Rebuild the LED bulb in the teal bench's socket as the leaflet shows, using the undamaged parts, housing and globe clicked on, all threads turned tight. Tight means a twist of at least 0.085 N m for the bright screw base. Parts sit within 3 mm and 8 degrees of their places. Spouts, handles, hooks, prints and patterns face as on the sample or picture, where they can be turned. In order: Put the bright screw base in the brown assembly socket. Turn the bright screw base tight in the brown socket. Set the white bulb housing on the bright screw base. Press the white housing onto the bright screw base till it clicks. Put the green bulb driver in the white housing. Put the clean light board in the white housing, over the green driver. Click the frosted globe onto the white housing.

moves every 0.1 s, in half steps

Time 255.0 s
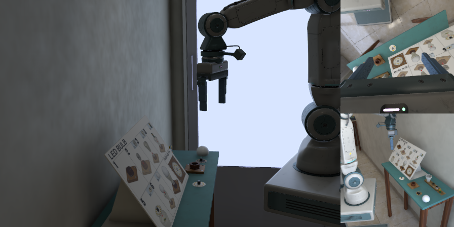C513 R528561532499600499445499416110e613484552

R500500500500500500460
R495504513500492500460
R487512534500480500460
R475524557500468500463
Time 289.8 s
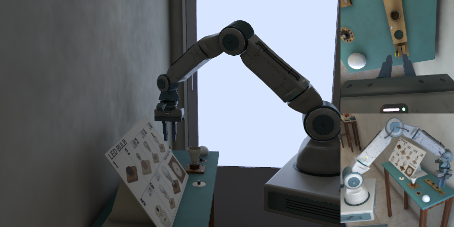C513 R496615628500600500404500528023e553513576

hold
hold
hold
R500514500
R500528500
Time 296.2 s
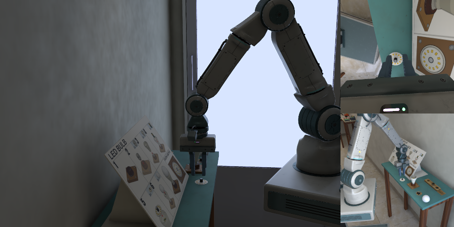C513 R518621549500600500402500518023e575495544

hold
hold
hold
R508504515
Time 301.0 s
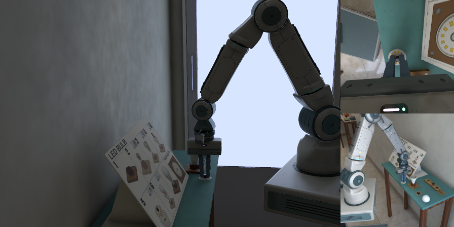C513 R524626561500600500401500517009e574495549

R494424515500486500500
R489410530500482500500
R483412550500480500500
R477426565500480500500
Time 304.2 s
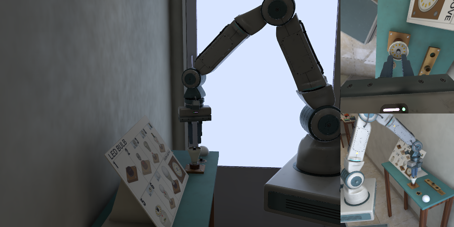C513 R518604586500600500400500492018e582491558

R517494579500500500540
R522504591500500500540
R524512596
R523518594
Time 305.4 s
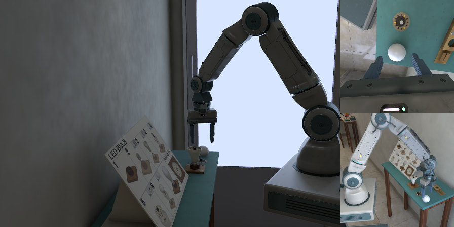C513 R527617624500600500400500492066e572499576

hold
hold
R501514503
R503530504
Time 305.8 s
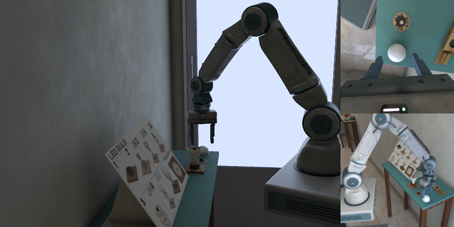C513 R527618624500600500400500492066e572499576

R501540503
R500540500
R500534500
R502524501
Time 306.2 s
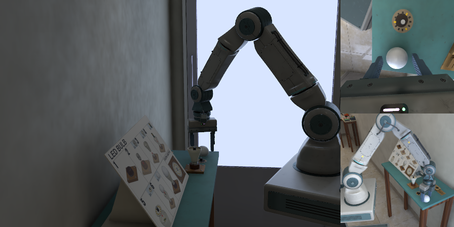C513 R527626624500600500400500492066e568502579

R500512500
hold
hold
R500498500500500500479
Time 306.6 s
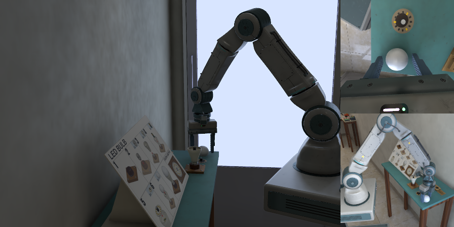C513 R527627624500600500400500492066e567503580

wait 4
R500500500500500500495
hold
hold
R499482497
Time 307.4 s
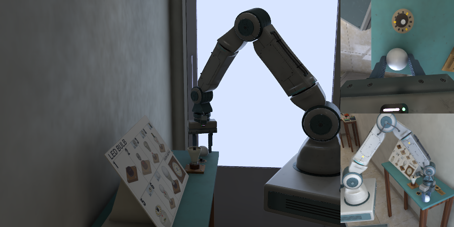C513 R527627624500600500400500492048e567503579

R497462492
R493442471
R488436451
R484438433
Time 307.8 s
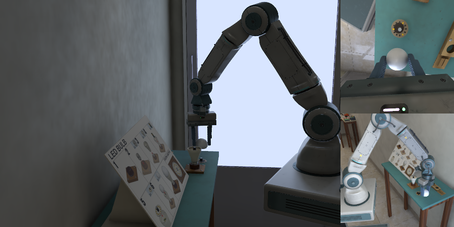C513 R526616619500600500400500492048e573498573

R482446423
R480454417
R478460414
R478466414
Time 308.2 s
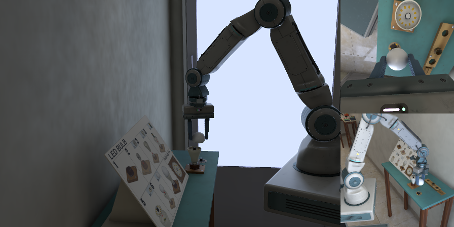C513 R521606601500600500400500492048e580492563

R478472416
R482484427
R485494438
R488506458500500500500
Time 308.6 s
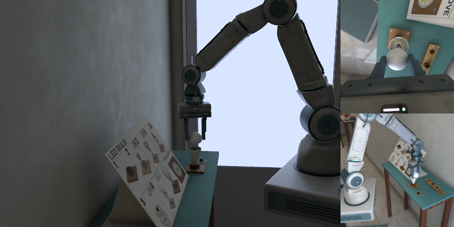C513 R517602585500600500400500492048e583491558

R492512476
hold
hold
R500500500
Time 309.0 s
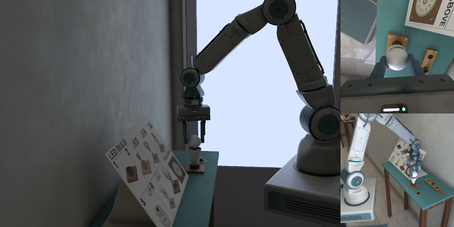C513 R516604582500600500400500492048e582491557

hold
R500502500
R503510499
R503518499
R501520498
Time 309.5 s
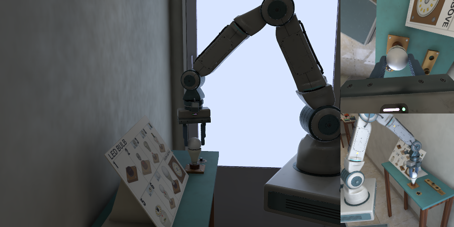C513 R517606582500600500400500492048e581491557

R500518500
hold
hold
hold
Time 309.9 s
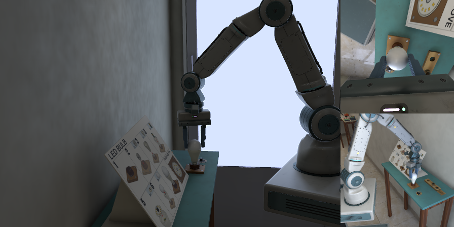C513 R517608582500600500400500492048e580492557

R500502500500500500512
hold
hold
hold
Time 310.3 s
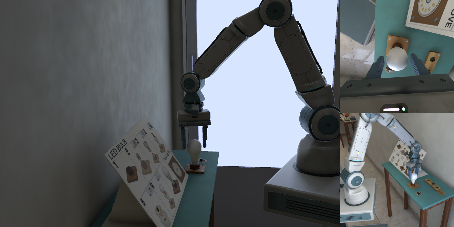C513 R517608582500600500400500492060e580492557

R502490501
R500474500
R500452500
R500432500
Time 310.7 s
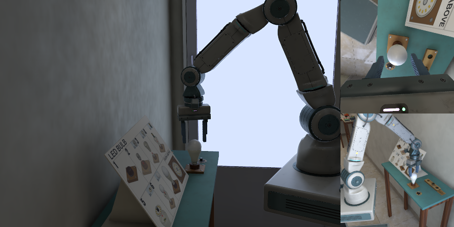C513 R517601582500600500400500492060e583491557

R507426504
R519434508
R530448511500500500524
R542466515
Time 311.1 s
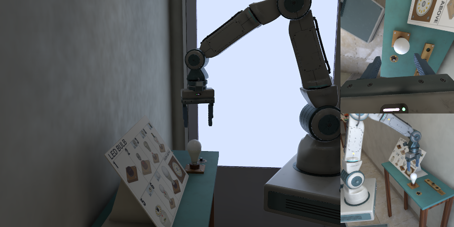C513 R521588584500600500400500492084e594487557

R542480515
R530488511
R519494508
hold
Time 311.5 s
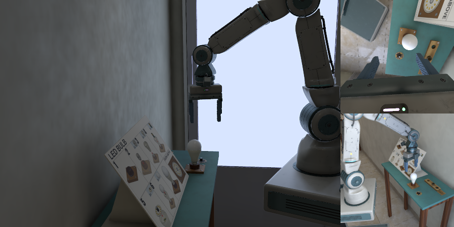C513 R527586586500600500400500492084e601486558

hold
hold
hold
hold
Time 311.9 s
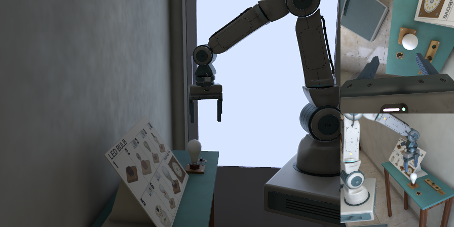C513 R527586586500600500400500492084e601486558

hold
hold
hold
hold
